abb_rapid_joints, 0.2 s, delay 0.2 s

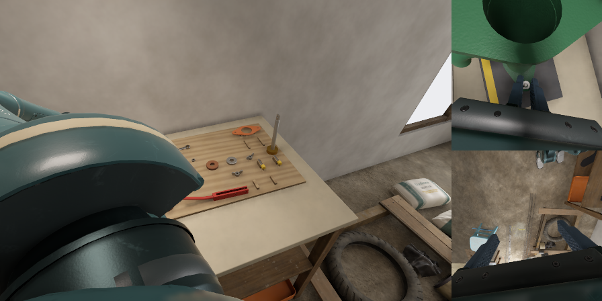R joints -4 119 20 109 122 -93 26, 357 -382 429, 0 0 -100, 0 100 0, 110. L joints 73 116 -126 71 -100 49 107, -56 785 101, -39 31 -87, 63 77 0, 14. Torso joints 479. Base. Head 54 40. Camera 79 69 616, 45 62 -64, 81 -58 0
T_ROB_R: MoveAbsJ [-4.1,119.1,19.6,108.6,122.2,-93.3,25.7], vmax, fine, tool0;
T_ROB_R: g_MoveTo 110.0;
T_ROB_L: MoveAbsJ [73.5,116.4,-125.6,70.5,-99.6,49.3,107.4], vmax, fine, tool0;
T_ROB_L: g_MoveTo 14.1;
Set_torso [478.8];
Set_base [0.0,0.0,0.0];
Set_head [54.4,40.1];

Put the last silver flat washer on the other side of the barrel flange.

T_ROB_L: MoveAbsJ [73.9,115.9,-126.7,69.9,-99.4,48.6,107.5], vmax, fine, tool0;
T_ROB_L: g_MoveTo 12.1;
Set_head [54.3,40.1];
